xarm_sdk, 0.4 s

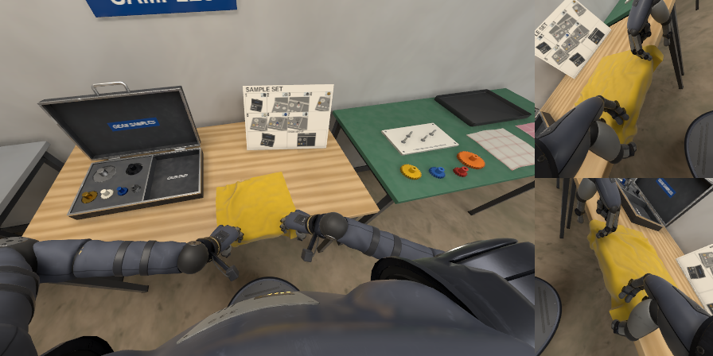R 315 -155 18, -4 -3 -100, 77 64 -5, 40, tips 15 19 125, 23 74 126, 6 74 125, -10 41 66, -21 39 60. L 316 67 18, -3 3 -100, -76 65 4, 41, tips 15 -19 124, 24 -75 125, 6 -74 125, -10 -40 66, -21 -39 60. Base. Head -13 54. Camera 121 -16 682, 57 -13 -81, -22 -98 0
right.set_servo_cartesian([314.5, -155.2, 17.7, -177.0, -0.1, 129.6])
right.set_gripper_position(355)
right.move_thumb(14.8, 19.2, 124.6)
right.move_index(23.5, 74.2, 125.5)
right.move_middle(6.1, 74.4, 125.2)
right.move_ring(-9.8, 40.7, 65.6)
right.move_little(-21.3, 39.3, 59.9)
left.set_servo_cartesian([316.5, 67.0, 18.4, 177.4, 0.0, -130.6])
left.set_gripper_position(362)
left.move_thumb(15.0, -18.7, 124.4)
left.move_index(23.9, -74.8, 125.2)
left.move_middle(6.2, -74.4, 125.1)
left.move_ring(-9.8, -39.9, 65.9)
left.move_little(-21.1, -38.7, 59.6)
base.move(0.0, 0.0, 0.0)
head.move(-12.5, 54.5)

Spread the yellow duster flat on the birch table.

right.set_servo_cartesian([314.4, -162.5, 60.0, -177.1, -0.1, 129.3])
right.set_gripper_position(358)
right.move_thumb(14.7, 18.5, 124.5)
right.move_index(23.6, 74.9, 125.3)
right.move_middle(6.1, 74.7, 125.4)
right.move_ring(-9.9, 40.7, 65.4)
right.move_little(-21.1, 38.9, 59.2)
left.set_servo_cartesian([317.3, 74.2, 61.2, 177.4, 0.0, -130.6])
left.set_gripper_position(364)
left.move_thumb(15.1, -18.2, 123.9)
left.move_index(23.5, -74.8, 125.1)
left.move_middle(6.3, -75.1, 124.8)
left.move_ring(-9.9, -40.2, 65.0)
left.move_little(-20.7, -38.6, 59.7)
